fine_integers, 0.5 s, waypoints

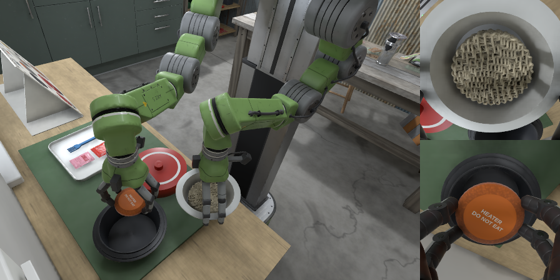R 576 65 145, 0 0 -100, -57 82 0, 66, tips 19 -41 147, 18 41 146, -18 41 146, -18 -41 146. L 409 166 134, 0 0 -100, 60 80 -1, 126, tips 19 88 137, 18 -86 139, -18 -85 139, -18 90 137. Base. Camera 732 413 691, -57 -47 -68, -70 70 11
57579,6486,14500,9358,-29950,54,6649,1855,-4135,14652,1842,4114,14645,-1842,4106,14643,-1842,-4084,14636,40936,16622,13435,-9910,-29780,68,12610,1853,8815,13742,1842,-8589,13866,-1842,-8478,13908,-1842,8952,13682,0,0,0

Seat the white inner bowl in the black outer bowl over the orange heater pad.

58842,7314,10827,9452,-30178,-30,5162,1840,-3211,14565,1842,2729,14463,-1842,2727,14449,-1842,-2662,14447,40933,16603,13487,-9909,-29785,47,12610,1851,8327,14005,1842,-8180,14071,-1842,-7887,14198,-1842,8599,13848,7,-3,-1
